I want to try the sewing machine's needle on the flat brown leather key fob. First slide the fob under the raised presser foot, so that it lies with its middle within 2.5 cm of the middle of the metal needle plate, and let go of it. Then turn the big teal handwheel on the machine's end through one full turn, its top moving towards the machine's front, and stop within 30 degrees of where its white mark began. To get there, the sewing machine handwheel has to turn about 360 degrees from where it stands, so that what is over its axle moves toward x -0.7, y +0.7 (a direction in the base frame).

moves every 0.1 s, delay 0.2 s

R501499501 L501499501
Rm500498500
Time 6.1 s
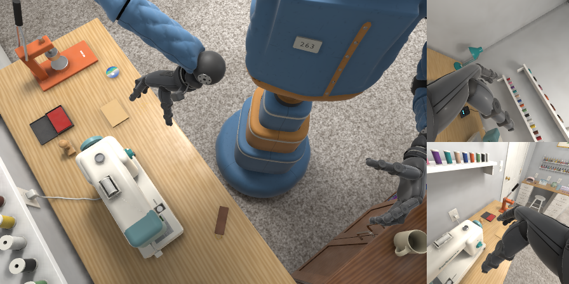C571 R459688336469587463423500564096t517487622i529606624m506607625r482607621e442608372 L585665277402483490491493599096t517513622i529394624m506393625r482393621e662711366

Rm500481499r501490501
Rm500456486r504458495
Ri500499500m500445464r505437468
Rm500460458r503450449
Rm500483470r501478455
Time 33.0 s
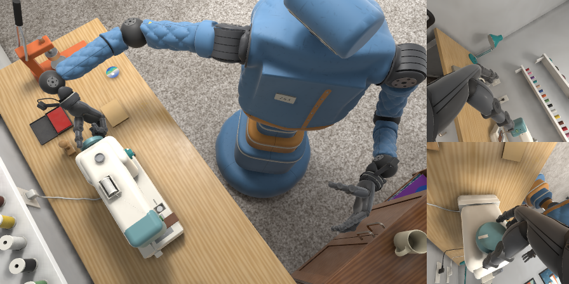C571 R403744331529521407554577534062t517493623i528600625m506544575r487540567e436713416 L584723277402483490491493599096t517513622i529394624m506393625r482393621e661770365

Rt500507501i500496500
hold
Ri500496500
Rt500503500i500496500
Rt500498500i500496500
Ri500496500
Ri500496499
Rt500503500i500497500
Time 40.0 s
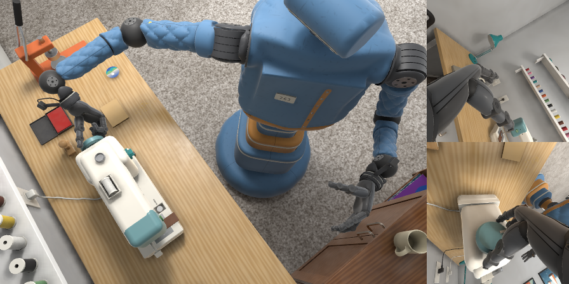C571 R403743332529521407554577534061t517494624i528599625m506543574r487540567e436713416 L584723277402483490491493599096t517513622i529394624m506393625r482393621e661770365

Rt500504500i500496500
Rt500504500i500496500
Rt500504500i500497500
Ri500497499
Rt500505501i500496501
Rt500515501i499486501m500500498r500500498
Rt501526500i498476500m500500497r500500497
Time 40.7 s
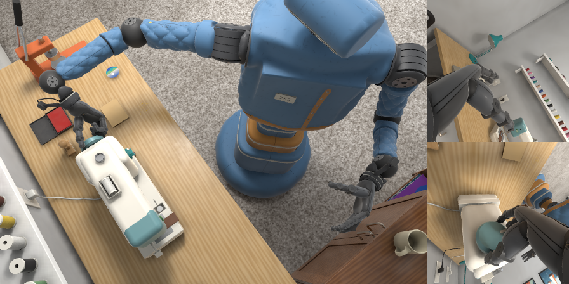C571 R403743331529521407554577534051t517500624i528593625m506543574r487540567e436713416 L584723277402483490491493599096t517513622i529394624m506393625r482393621e661770365

R502499501499500502500t501527499i498474499m500500497r500500497
R502500501493499509500t502527499m500500497r500500497
R502502501486496517500t503527499m500500497r500500497e510514516
R501503501479494526500t504527499m500500497r500500497
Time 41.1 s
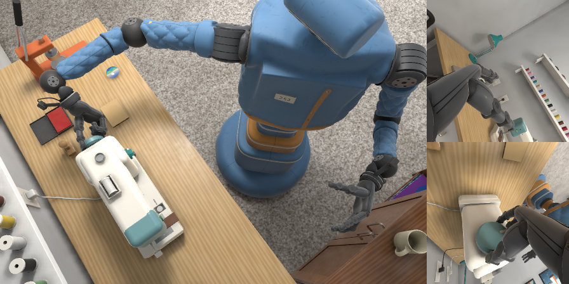C571 R403744332528518406550581531048t515502624i528591626m506543571r487540563e437715418 L584723277402483490491493599096t517513622i529394624m506393625r482393621e661770365

R501504501474492533500m500500497r500500497
R500503500473491537500
R499502500474491538500m500500497r500501497
R498502499475492539500
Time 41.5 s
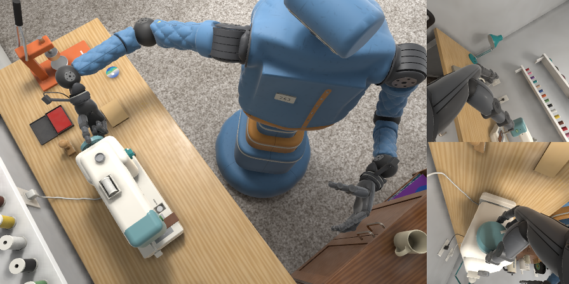C571 R403745332535498406505600500048t515502624i528591626m506544567r487540560e446728426 L585723277402483490491493599096t517513622i529394624m506393625r482393621e661770365

R498501499476492540500
R498499499477493541500t506527499i498474498m500501498r500501499e519530492
R498498499478494541500
R498497499479495542500
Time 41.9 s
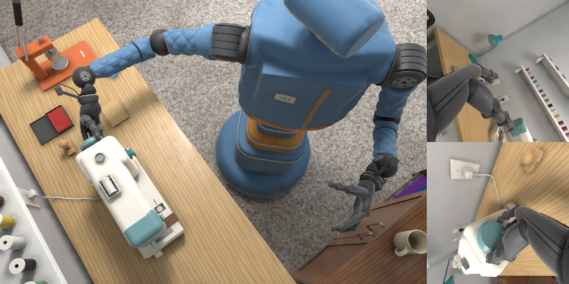C571 R402746331550491414451579463048t514503624i528591626m506544565r487541557e456742425 L584723277402483490491493599096t517513622i529394624m506393625r482393621e661770365

R498496499480496543500
R499495499480497543500
R499495500480499543500
R500495500480501543500
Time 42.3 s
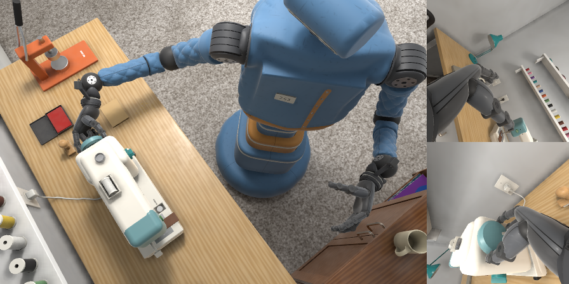C571 R401747331558500419421522443049t515503624i528591625m506545563r487542557e463754415 L584723277402483490491493599096t517513622i529394624m506393625r482393621e661770365

R501494501480502543500
R501494501480503543500
R502495501480505541500t507526499r500501499
R502495502483505534500
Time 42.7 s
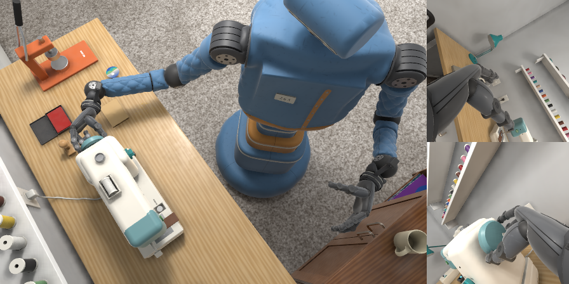C571 R400746330552510415427454450049t514502624i528591625m506545563r487542557e465760400 L584723277402483490491493599096t517513622i529394624m506393625r482393621e661770365

R503496502487503525500
R503496502493502514500
R502497502498500505500
Rt507527499
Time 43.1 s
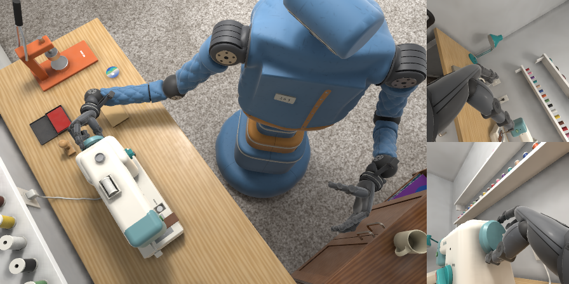C571 R400745330542511410448421466049t515502624i528590625m506545563r486543556e464760392 L584723277402483490491493599096t517513622i529394624m506393625r482393621e661770365

hold
Rt506521500i498481500
R502497502500500501500t502507501i499494501
Rt500499500i500501500
R502497503t500499500i500501500
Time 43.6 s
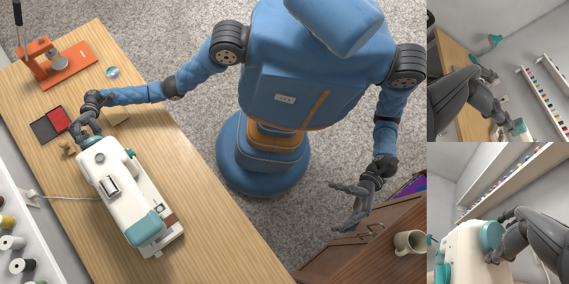C571 R399745330543510410449421467049t516502624i528591625m506545563r486543556e464760391 L584723277402483490491493599096t517513622i529394624m506393625r482393621e661770365

R501498503501500501500t500499500i500502500
R500499502501500500500t500499500i500503500
R500499503501500498500t500496500i500506500m500500502r500499502
R498498508t501493500i500507500m500500506r500499505
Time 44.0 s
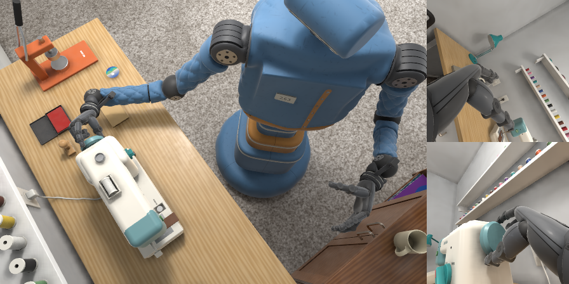C571 R400745331542511410450420467054t515498624i528593626m506545563r486543556e463759392 L585723277402483490491493599096t517513622i529394624m506393625r482393621e661770365

R495497516501499499500t501495500r500500506
R492492524502499497500t501497500m500500506r500499505
R492488529504499494500m500500505r500499505
R494484531505499492500t501500500i500501500m500499505r500499504
